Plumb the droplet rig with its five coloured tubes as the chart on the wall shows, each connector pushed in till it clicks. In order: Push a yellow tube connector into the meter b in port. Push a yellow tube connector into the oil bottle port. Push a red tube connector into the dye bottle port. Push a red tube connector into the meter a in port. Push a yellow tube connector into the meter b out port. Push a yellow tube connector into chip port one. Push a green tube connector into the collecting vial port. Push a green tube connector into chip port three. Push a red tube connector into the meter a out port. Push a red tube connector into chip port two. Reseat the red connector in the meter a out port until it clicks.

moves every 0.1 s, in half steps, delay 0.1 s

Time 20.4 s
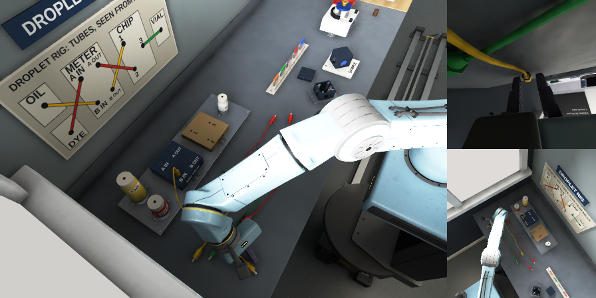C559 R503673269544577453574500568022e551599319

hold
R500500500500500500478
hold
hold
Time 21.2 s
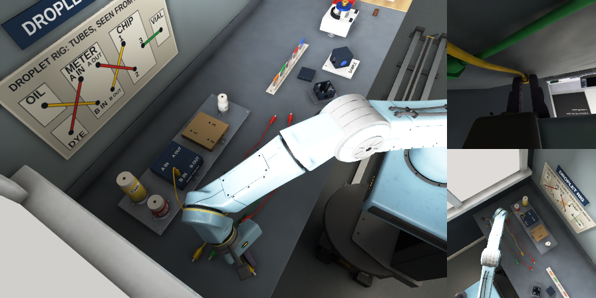C559 R503673268544577453574500568012e551600318

hold
R498488504498500504500
R497476507497498512500
R492456516494496526500
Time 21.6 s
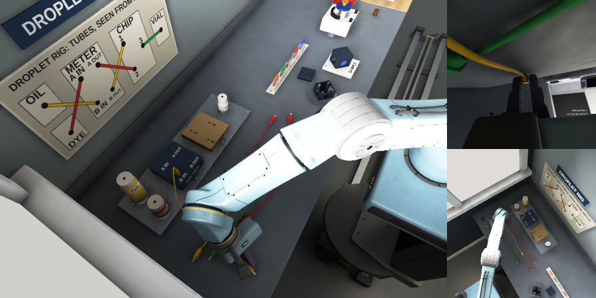C559 R503671269542577452573502568012e551599319

R485442526491494538500
R476434537494490546500
R465434546498488552500
R457436549501486554500
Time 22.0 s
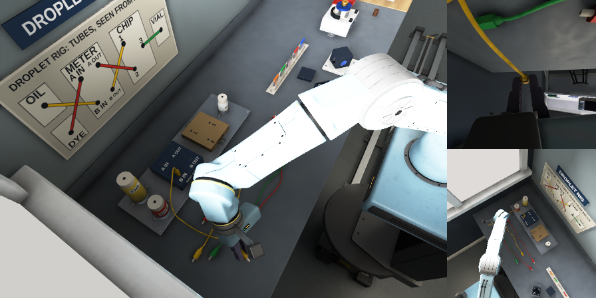C559 R499659275521584450565526572012e557584325

R451436552504484553500
R445438552509482553500
R439438551511482552500
R435442549512482550500
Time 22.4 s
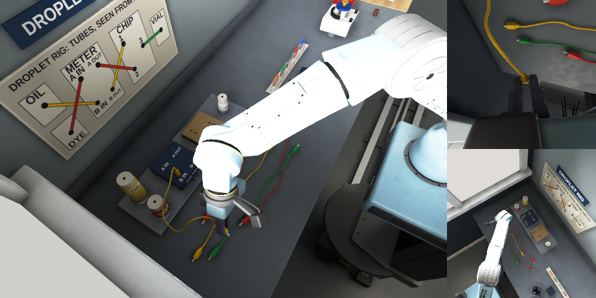C559 R488645286492589455540544580012e564572331

R431444549514482551500
R431448545516482551500
R431454543518484551500
R433460539523488550500
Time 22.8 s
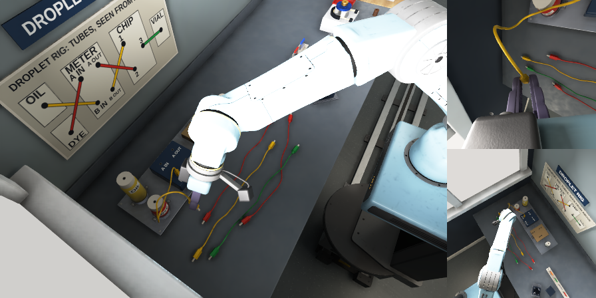C559 R473634297465585461511545589012e567568335

R433464535528492548500
R435468531533494547500
R435474531536496546500
R433476530537500539500
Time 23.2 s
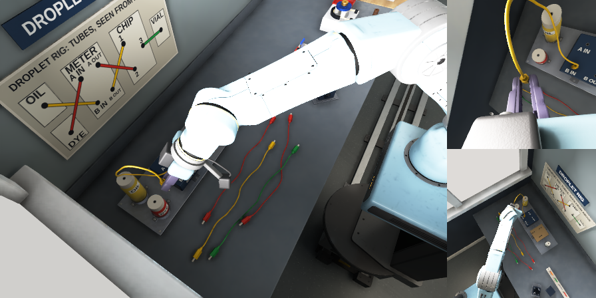C559 R459626304439575476492524597012e568567334

R428480531534502531500
R426492527524502520500
R426502527511500510500
R426516527505500504500
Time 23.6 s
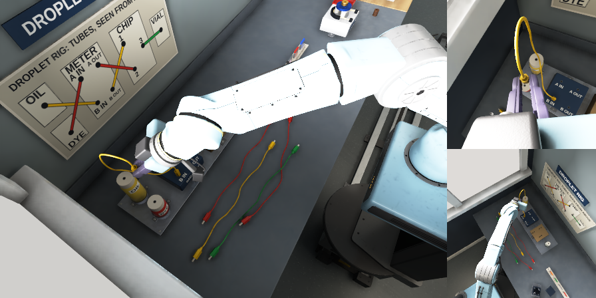C559 R443622311425565490489502599012e563574328

R434534522
R449546516502502501500
R469548510
R488538503
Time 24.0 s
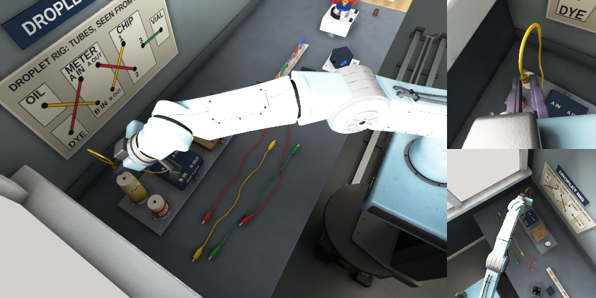C559 R431630315424565492489500599012e551593329

R496524500
R498514499
R501506498
hold
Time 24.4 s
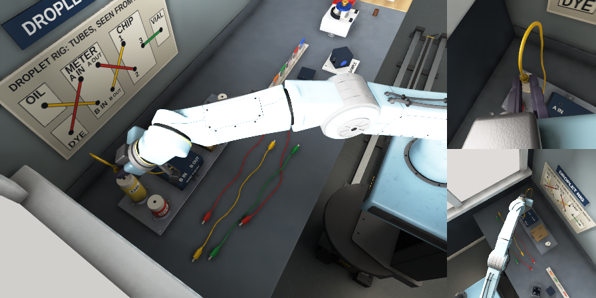C559 R429635315424565492489500599012e549598329

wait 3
R500504500
R500510500
R500516500
R500520500
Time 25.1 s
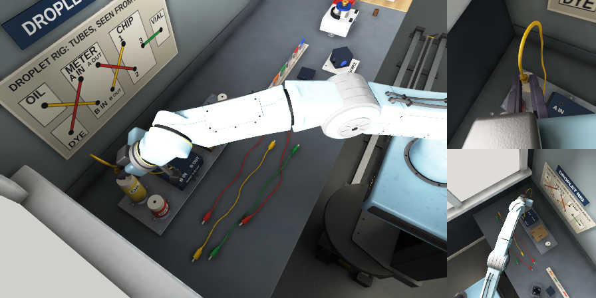C559 R430636315424565492489500599012e549598329

R500520500
R500518500
R500518500
R500520500
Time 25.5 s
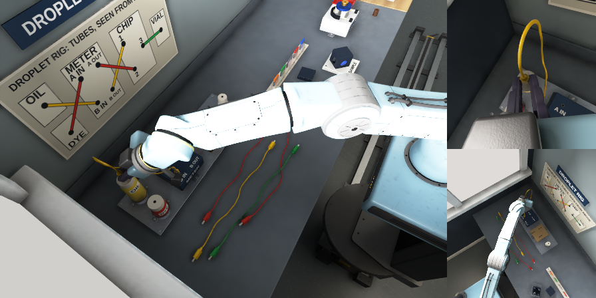C559 R430639315423564492489500599012e549598329

R500520500
hold
hold
hold
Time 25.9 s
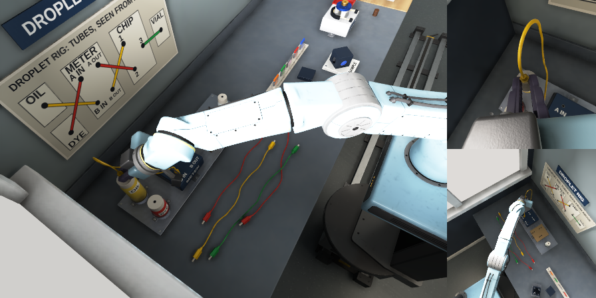C559 R430639315423563492489500599012e549597329

R500530500499500493500
R498544499500500491500
R498554499501500489500
R498562499
R498562499
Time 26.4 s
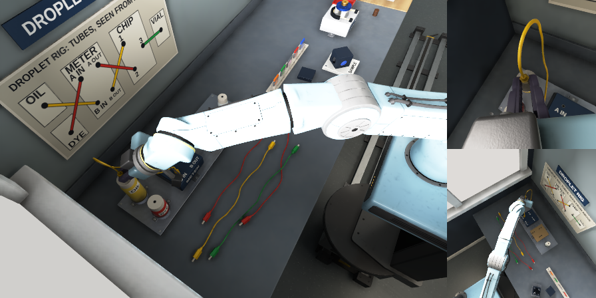C559 R430639315423563492489499599012e549599329

R497558501
R497534501498500490500
R500516500499500493500
R500504500500500496500
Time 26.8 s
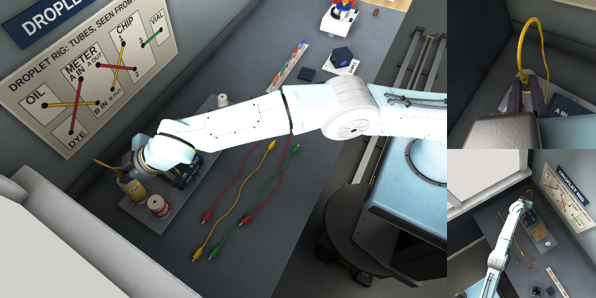C559 R430641315423564492489499599012e549599329

R500494500499500497500
hold
R500492500
hold
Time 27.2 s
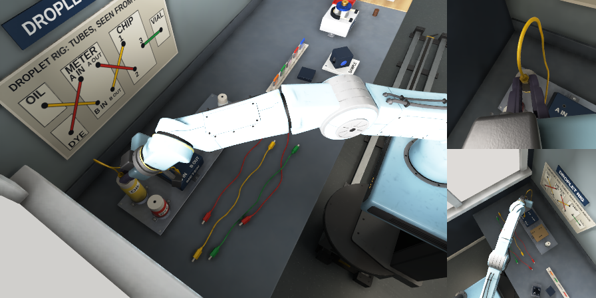C559 R430641315424565492489500599012e549599330

hold
R500494500499500502510
R499496497
R501498498
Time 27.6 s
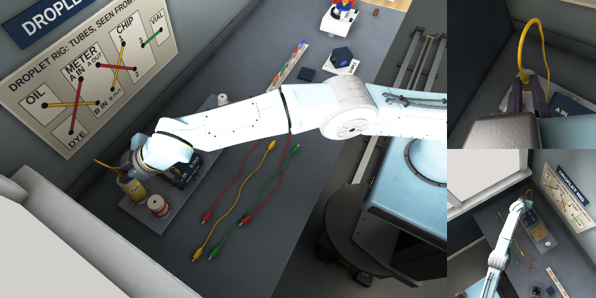C559 R429640315424565491489500599017e549599330

R504506497
R507496499
R517482501499502497500
R532466502489508490500
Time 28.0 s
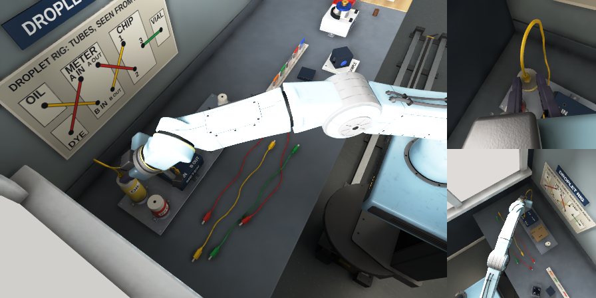C559 R431639315424565492489500599022e550597329

R545452499478514485500
R549446499466520482500
R547450498457526478500
R550454497453530478500
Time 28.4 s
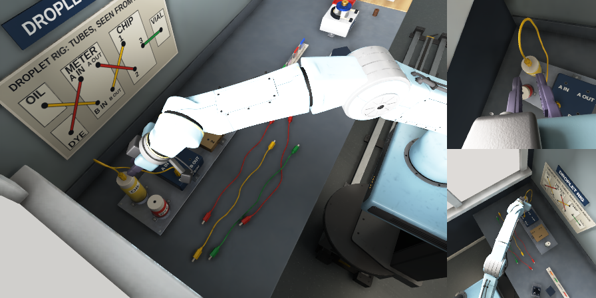C559 R440629315430571487502520598022e555585331

R554460494454530481500
R556470493454530481500
R558482489453530478500
R559498488454530476500e537454506
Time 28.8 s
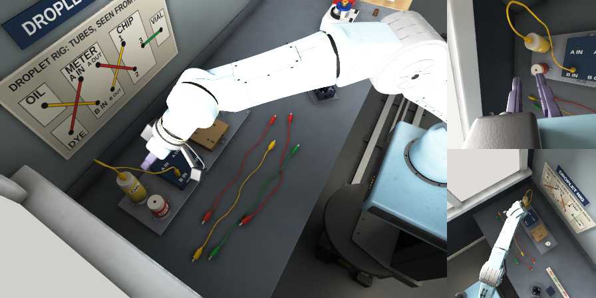C559 R452621313437574477529550581022e563573334

R557514487456532475500e531464505
R552530487456532471500e522476510
R544540490459532470500
R538548489459534470500
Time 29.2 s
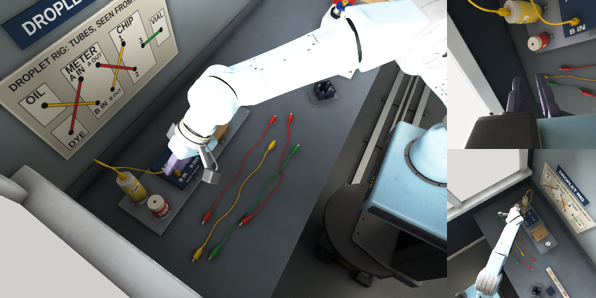C559 R464625311445576466557564551022e570564336

R535552487460534468500
R528556491462532469500
R525558494462534469500
R522558495462534467500
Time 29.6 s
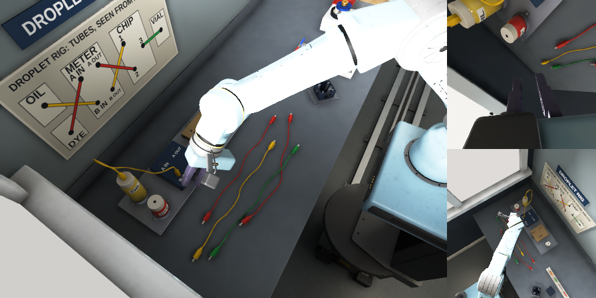C559 R471637308452576456580558515022e570564338

R519558493465534466500
R516558494466534469500
R516560494466536469500
R513558495467536467500
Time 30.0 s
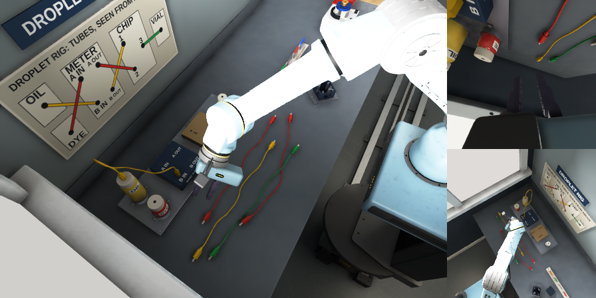C559 R475649307458574448591536478022e566568341

R511560494467534467500
R510558493471530471500
R507554494478526476500
R503536495487516485500
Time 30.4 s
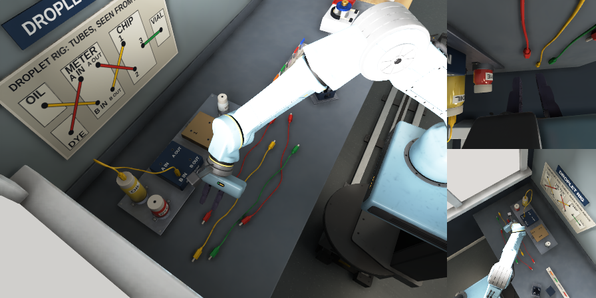C559 R477662306461571441587507451022e562574343

R501522498493506492500
R500510500
hold
hold
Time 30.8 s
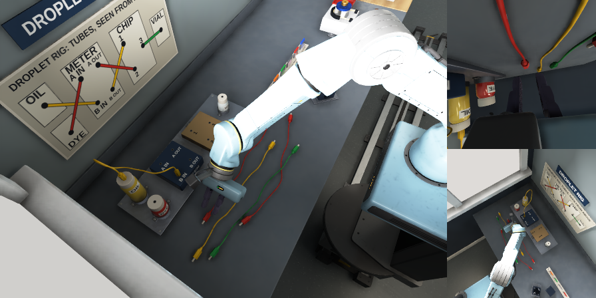C559 R477666305462570440584500446022e559578344

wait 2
R498508495
R493518490501502498500
R491528487
R491528487
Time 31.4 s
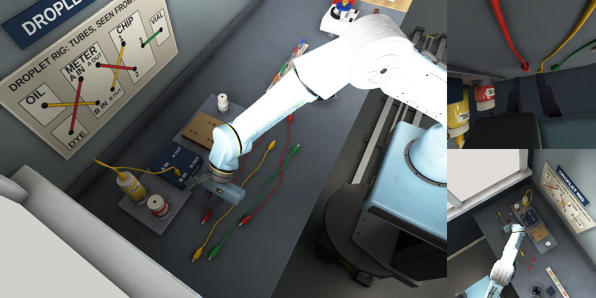C559 R476669304462571440584499446022e558579343

R494522489
R497512492
R499504497
hold
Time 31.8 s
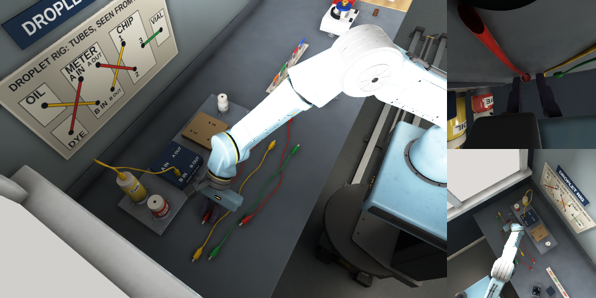C559 R475673302462571440584500446022e556583342

hold
R500500500500500500478
hold
hold
hold
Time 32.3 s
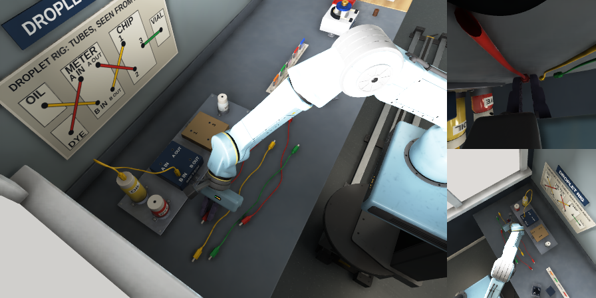C559 R475673302462571440584500446013e556583342

hold
hold
hold
hold
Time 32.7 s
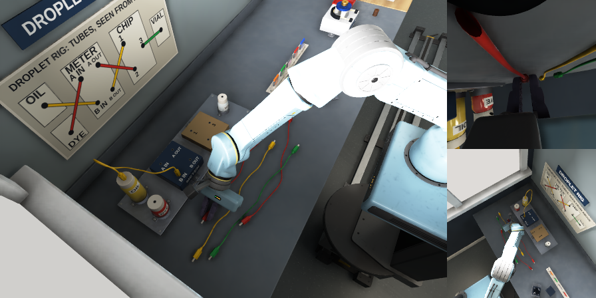C559 R475673302462571440584500446012e556583342

R498492499503496504500
R497482501507490508500
R496472500517480515500
R492466498526470519500
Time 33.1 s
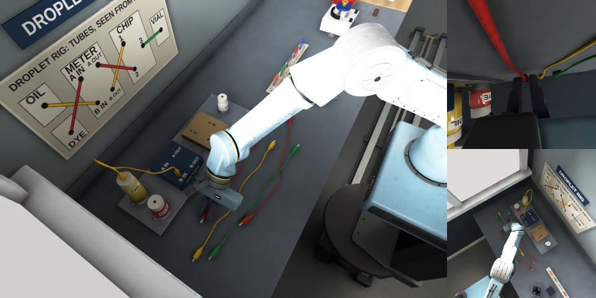C559 R475670302462572441587505450012e556582342

R488466497534466522500
R485468500536464523500
R482472500537462524500
R479474501537464524500
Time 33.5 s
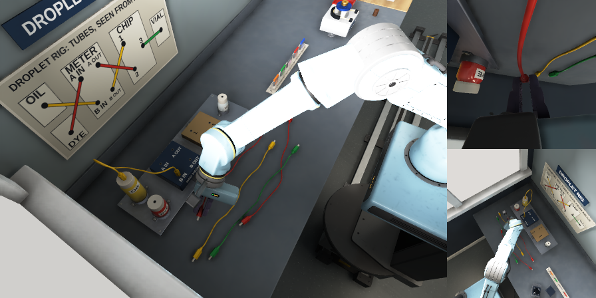C559 R472663302464579450593529479012e559578336

R477474498540464523500
R476476500540464523500
R476478500541464521500
R474476503541464521500
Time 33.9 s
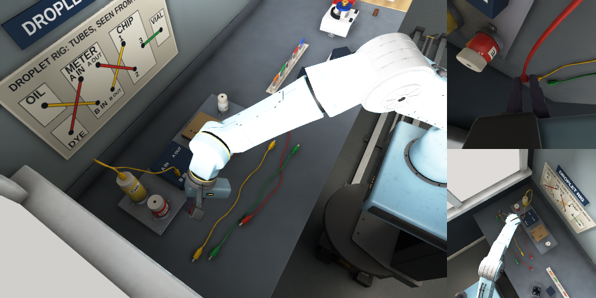C559 R467658302462585464587546516012e560578329

R475476502541466521500
R475478502542468519500
R473478501544470518500
R472480503544468518500
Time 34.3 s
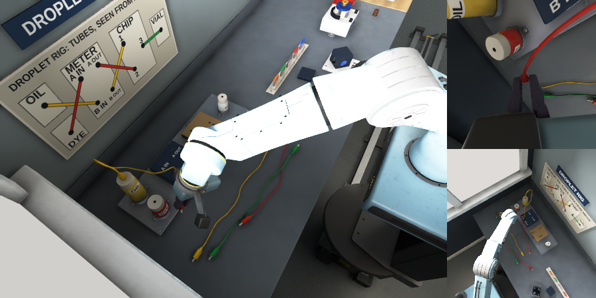C559 R462653302456588481571547552012e560579322

R474480503544468518500
R473478505546470519500
R472478503546472519500
R472480503544472518500
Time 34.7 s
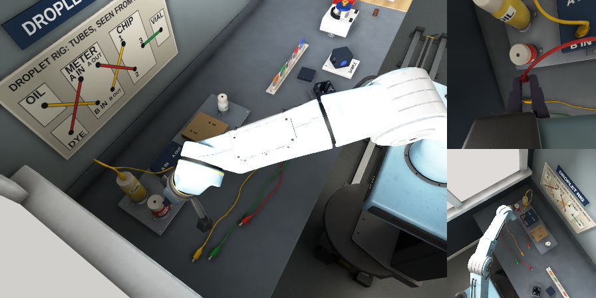C559 R456648303446584499549532581012e561581314

R471480504544472518500
R471486506543476516500
R470498503538480513500
R474512503526486510500
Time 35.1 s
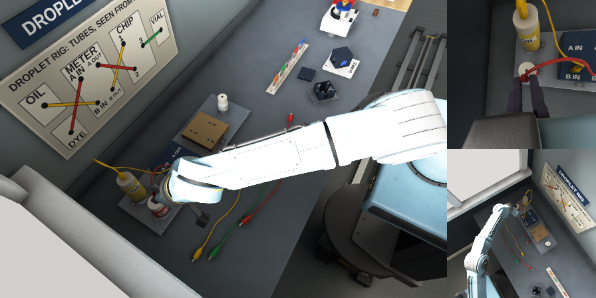C559 R449644304435575513529508595012e561585308

R484516501513494506500
R493514501
R499510502
R499504502500500500500
